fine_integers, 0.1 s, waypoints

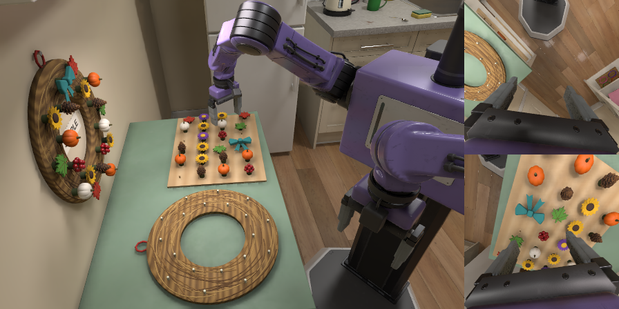R 174 -584 132, 0 0 -100, 100 -6 0, 94. L 383 54 253, 0 0 -100, 0 100 0, 94. Base. Camera 769 146 738, -49 -59 -64, -74 67 -5
17430,-58357,13161,22887,21512,9,9400,38268,5441,25284,-26,31411,-3,9400,0,0,0

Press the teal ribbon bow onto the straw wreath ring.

16543,-56492,10469,25640,18169,-11,9400,38231,5469,25317,-27,31411,-6,9400,9,0,12
